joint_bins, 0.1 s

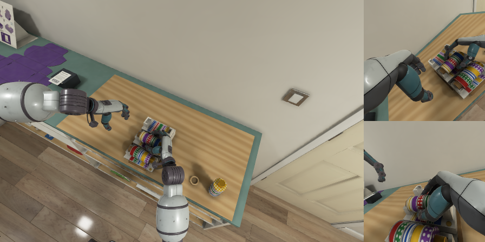R joints 26 17 -21 113 44 -41 35, 657 40 89, 15 84 -52, 97 -1 26, 56, tips 21 18 153, 30 95 155, 6 95 155. L joints 91 65 -74 129 55 -70 51, 610 199 213, 0 0 -100, -96 27 0, 74, tips 22 -11 153, 30 -104 155, 5 -105 155. Torso joints 509. Base. Camera 280 -222 944, 55 16 -82, 42 -90 10

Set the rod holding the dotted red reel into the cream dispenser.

130 127 130 132 126 122 133 151 128 126 128 128 131 128 128 131 128 128 128 128 128 128 128 128 158 128 128 128 128 128 128 128 128 128 128 128 128 128
